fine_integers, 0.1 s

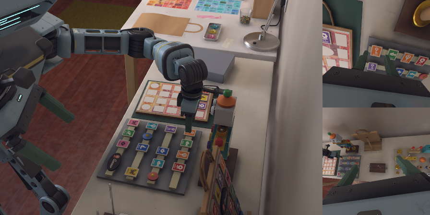R 610 -209 452, 54 36 -76, 50 -87 -5, 110. L 587 356 64, -1 1 -100, 29 -96 -1, 46. Base. Camera 1055 -569 951, -42 66 -62, 85 53 -1
60954,-20911,45214,-26638,-6844,-9641,11000,58680,35646,6365,-31004,-4622,93,4609,0,0,0

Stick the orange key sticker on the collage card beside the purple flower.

60978,-20949,45196,-26639,-6845,-9643,11000,58681,35650,5665,-31024,-4654,111,4609,0,-2,0
